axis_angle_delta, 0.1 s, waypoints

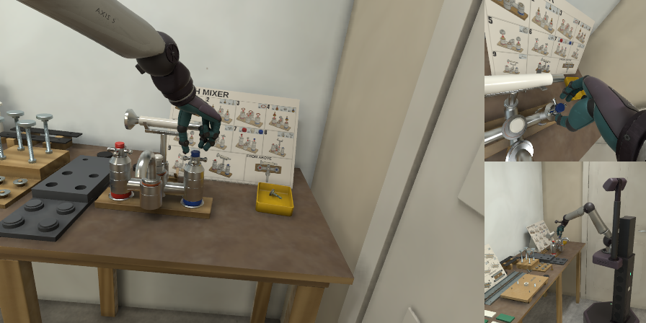R 643 -8 174, 6 3 -100, 89 -46 4, 36, tips 15 19 124, 24 69 126, 6 71 125, -10 41 66, -22 40 59. Base. Camera 35 -284 407, 90 23 -36, 29 -95 12

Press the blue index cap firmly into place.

position: 0.0 0.0 0.2; rotation: -0.90 -0.34 -0.28 0.2; gripper: 3.1; thumb: 0.0 0.4 0.0; index: 0.0 0.0 0.0; middle: 0.0 -0.1 0.0; ring: 0.0 -0.1 0.0; little: 0.1 -0.1 0.1
base: 0.0 -0.1 0.0
